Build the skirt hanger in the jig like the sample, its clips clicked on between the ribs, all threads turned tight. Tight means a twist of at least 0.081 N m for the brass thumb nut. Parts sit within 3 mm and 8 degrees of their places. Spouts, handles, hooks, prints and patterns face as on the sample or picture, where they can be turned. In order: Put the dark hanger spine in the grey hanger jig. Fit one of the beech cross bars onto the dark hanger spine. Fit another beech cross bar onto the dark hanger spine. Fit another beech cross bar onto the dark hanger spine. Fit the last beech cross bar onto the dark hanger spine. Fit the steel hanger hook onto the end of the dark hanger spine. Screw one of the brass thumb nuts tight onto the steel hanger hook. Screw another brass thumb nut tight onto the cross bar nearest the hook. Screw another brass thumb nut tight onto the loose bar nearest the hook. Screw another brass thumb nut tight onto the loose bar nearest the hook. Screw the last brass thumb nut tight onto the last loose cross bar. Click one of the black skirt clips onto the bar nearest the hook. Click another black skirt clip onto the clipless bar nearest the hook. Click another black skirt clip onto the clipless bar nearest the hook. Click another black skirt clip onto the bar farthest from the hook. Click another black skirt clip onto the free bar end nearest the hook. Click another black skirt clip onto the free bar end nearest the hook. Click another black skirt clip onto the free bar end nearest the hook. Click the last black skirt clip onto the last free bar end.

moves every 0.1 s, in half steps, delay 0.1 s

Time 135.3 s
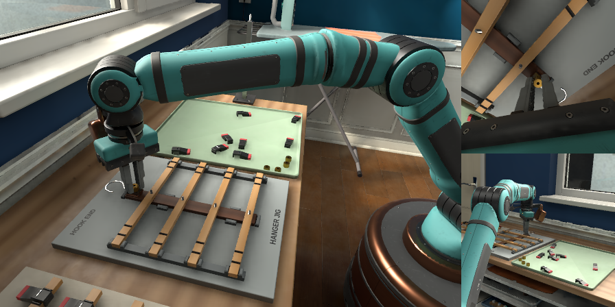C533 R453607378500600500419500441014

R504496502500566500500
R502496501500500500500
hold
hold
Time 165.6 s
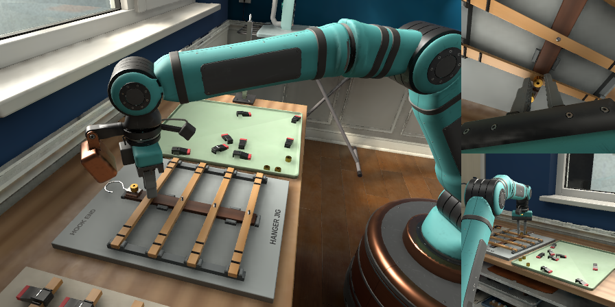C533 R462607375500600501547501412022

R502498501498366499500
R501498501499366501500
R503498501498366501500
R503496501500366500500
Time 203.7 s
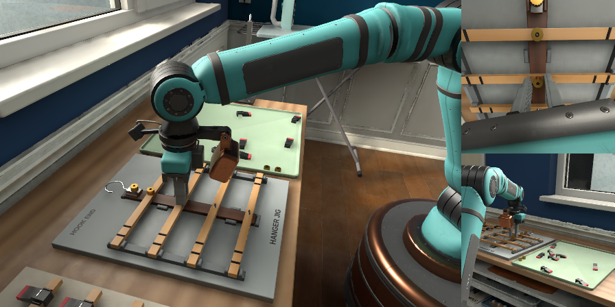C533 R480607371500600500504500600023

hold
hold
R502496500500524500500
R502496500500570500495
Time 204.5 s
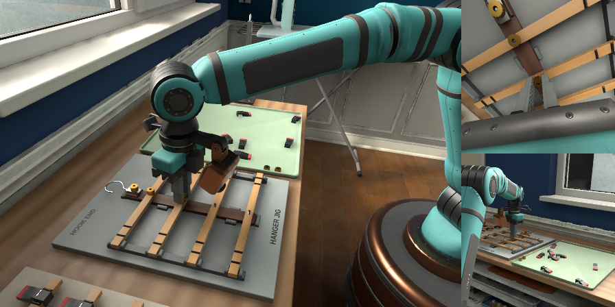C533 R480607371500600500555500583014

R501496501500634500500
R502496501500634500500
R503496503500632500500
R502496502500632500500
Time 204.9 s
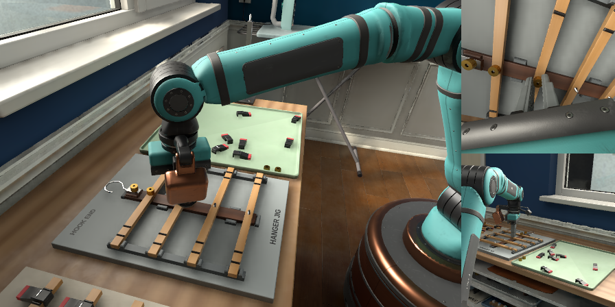C533 R480607371500600500600500505014

R502496502500634500500
R502496501500634500500
R503496501500634500500
R501496502500634500500
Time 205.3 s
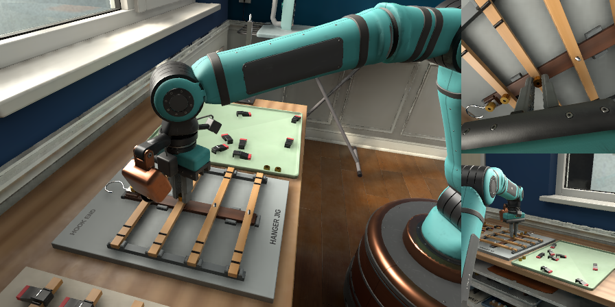C533 R480607371500600500578500437014

R502496501500634500500
R502496501500634500500
R502496501500632500500
R502496502500632500500
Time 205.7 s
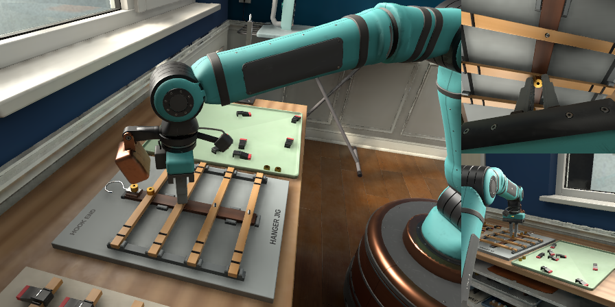C533 R480607371500600500505500400014

R502496502500634500500
R503496501500634500500
R503496501500634500500
R501496501500634500500
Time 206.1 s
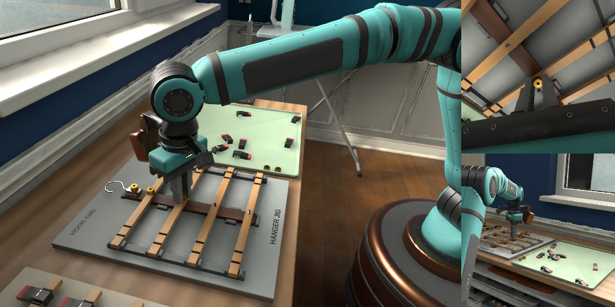C533 R480607371500600500430500429014

R502496501500634500500
R502496501500634500500
R502496502500632500500
R502496502500632500500
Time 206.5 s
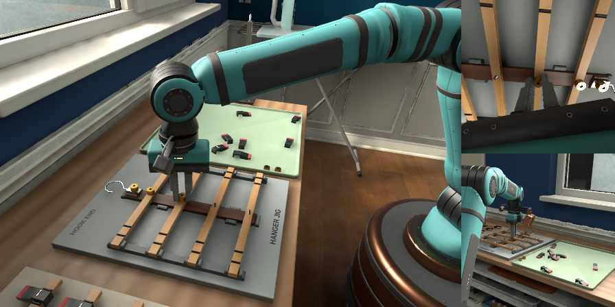C533 R480607371500600500400500504014

R502496501500634500500
R503496501500634500500
R501496502500608500500
R502496501500564500500
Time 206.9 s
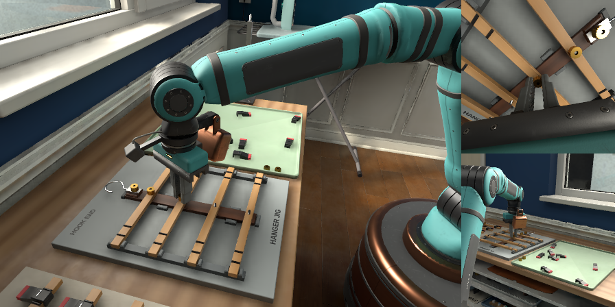C533 R480607371500600500436500577014

hold
hold
hold
hold
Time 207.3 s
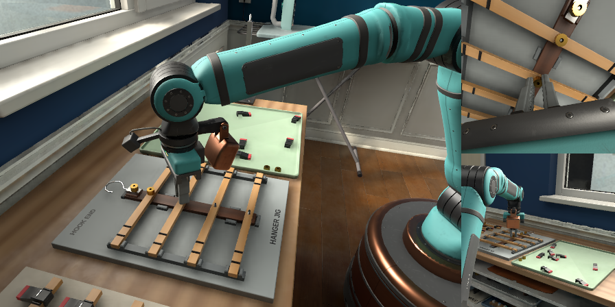C533 R480607371500600500459500591014

R502496501500502500510
R502496501500496500508
R502496501500456500500
R502498501500412500500
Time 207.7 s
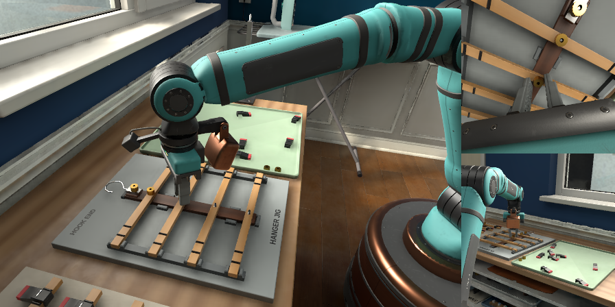C533 R480607371500600500453500588022

R502498501500380500500
R503496502500368500500
R503496503500366500500
R502496503498366501500
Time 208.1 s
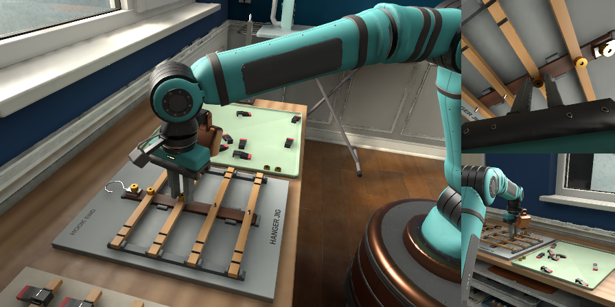C533 R480607371501600500408500540022

R501496502498366501500
R502496502500366502500
R502496500500366502500
R502496501499366502500
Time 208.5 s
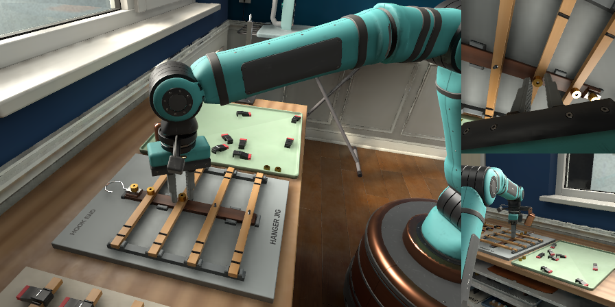C533 R480607371500600500409500459022

R502498501500366500500
R501498501500368500500
R503498500500368500500
R503496501498366501500
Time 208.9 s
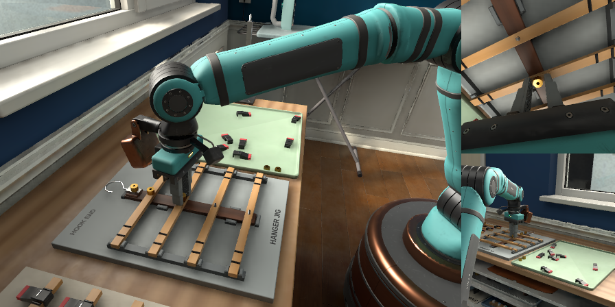C533 R479607371500600500479501402022

R502496502498366500500
R502496502498366500500
R502496502500366500500
R501496503500366500500
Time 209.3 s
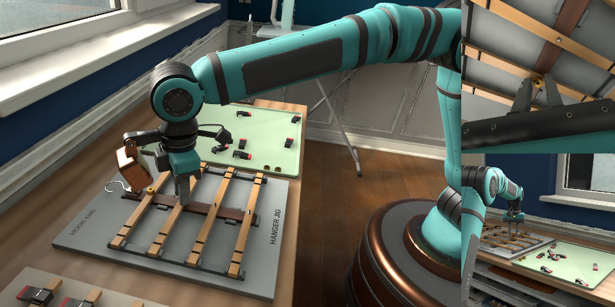C533 R480607371500600500550500413022

R502496501499366502500
R501498501499368501500
R503498501500368500500
R503498501500366500500
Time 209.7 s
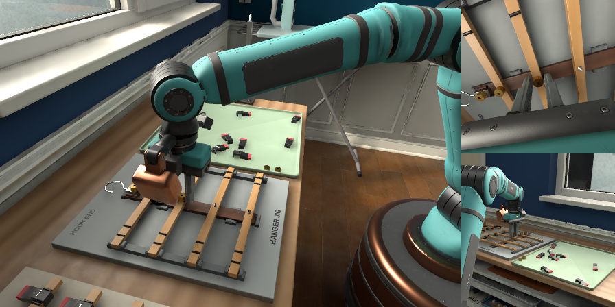C533 R480607371500600500598500478022

R502496502500366500500
R502496502500366500500
R501496503500366500500
R502498501500366500500
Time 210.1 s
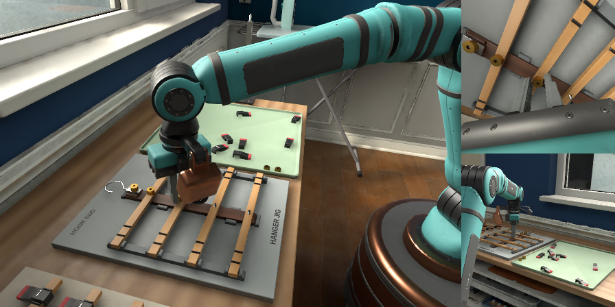C533 R480607371500600500582500558022

R502498501500366500500
R503496500500374500500
R503496501500414500500
R502496501500458500500
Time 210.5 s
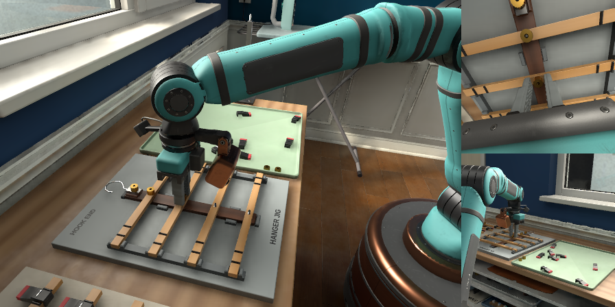C533 R480607371500600500515500599022

hold
hold
R502498502500500500500
R502498502500500500488
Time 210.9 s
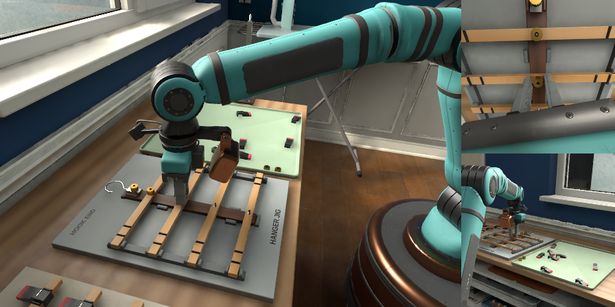C533 R480607371500600500505500600022

hold
hold
hold
R502496502500524500496
R502496502500570500500
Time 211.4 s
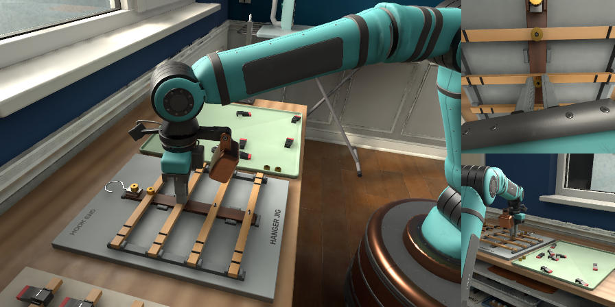C533 R480607371500600500505500600014

R502496502500608500500
R502496502500628500500
R503496501500632500500
R501496502500634500500
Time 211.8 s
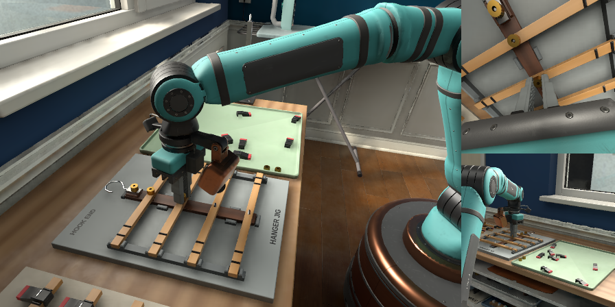C533 R480607371500600500565500576014

R501496501500634500500
R502496501500634500500
R502496501500632500500
R502496500500632500500
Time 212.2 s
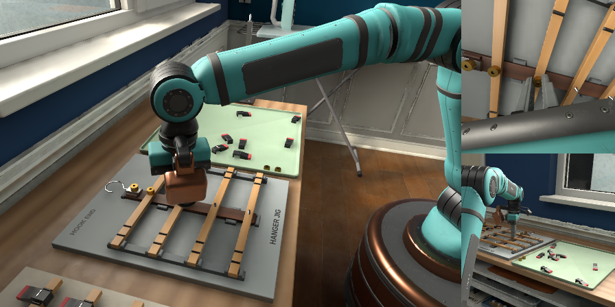C533 R480607371500600500600500503014

R502496502500634500500
R502496501500634500500
R503496501501634502500
R501496502501632502500
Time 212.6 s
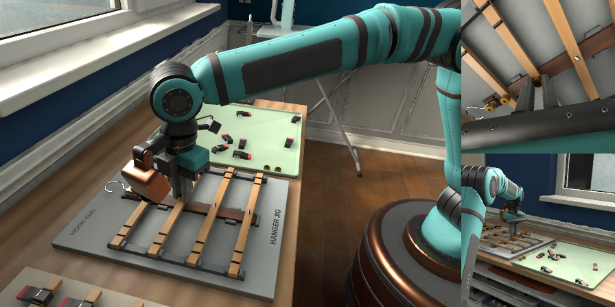C533 R480607371501600500577500436014

R502496501500634500500
R502496501500634500500
R502496501500634500500
R502496502500632502500
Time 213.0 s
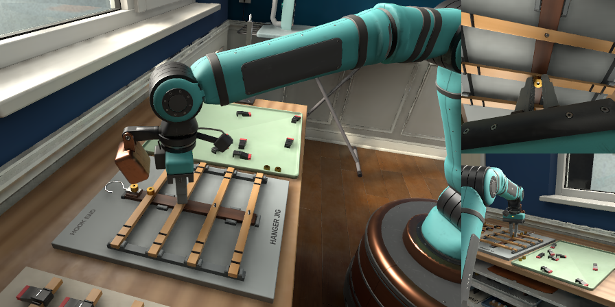C533 R480607371501600500505500400014

R502496502500632500500
R503496501500634500500
R503496501500634500500
R501496501501634499500
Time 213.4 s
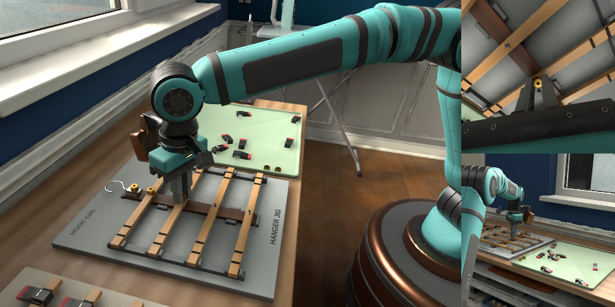C533 R480607371500600500422500437014

R502496501501634498500
R501496503500634500500
R502496502500634500500
R502496502500632500500
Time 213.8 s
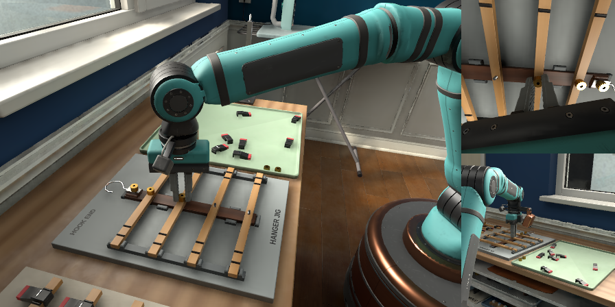C533 R480607371500600500400500505014

R502496501500632500500
R503496501500634500500
R501496502500610500500
R502496501500564500500
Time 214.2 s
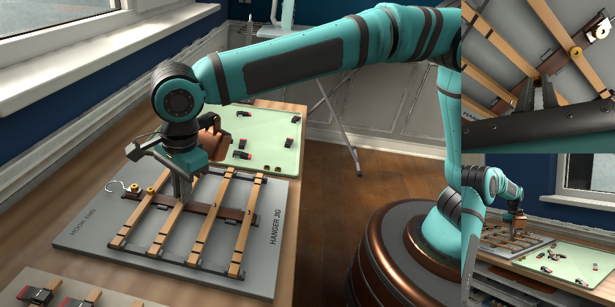C533 R480607371500600500444500583014

hold
R502496501500506500500
hold
hold
